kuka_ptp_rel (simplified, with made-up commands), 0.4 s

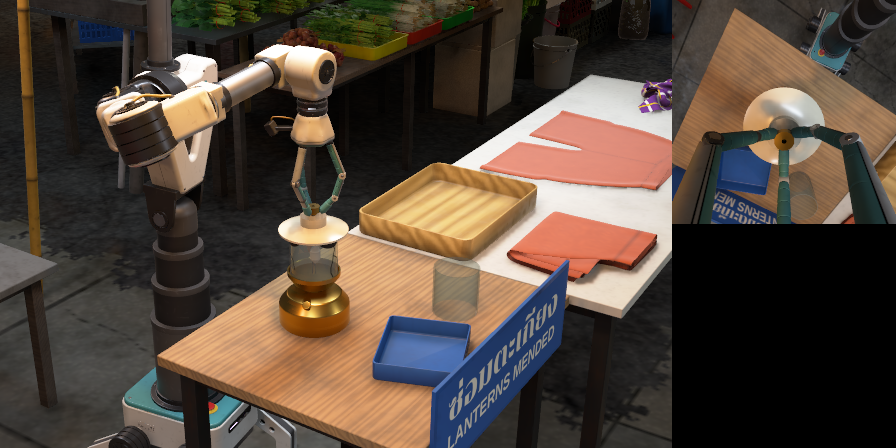R joints 114 51 -88 129 112 -96 -4, 450 -162 265, -1 0 -100, 13 99 0, 22, tips 0 -17 198, 15 9 199, -15 8 199. Torso joints 326. Base. Camera 1297 -1847 1092, -39 82 -42, 90 43 0

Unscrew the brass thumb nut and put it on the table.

PTP_REL {A1 -3.49, A2 0.06, A3 4.11, A4 0.55, A5 -1.10, A6 -2.26, A7 -46.17}
GRIP(6.6)
SET_thumb({thumb_x 0.0, thumb_y 1.9, thumb_z -1.0})
SET_index({index_x -2.6, index_y -0.3, index_z -0.9})
SET_middle({middle_x 1.4, middle_y -1.7, middle_z -1.0})
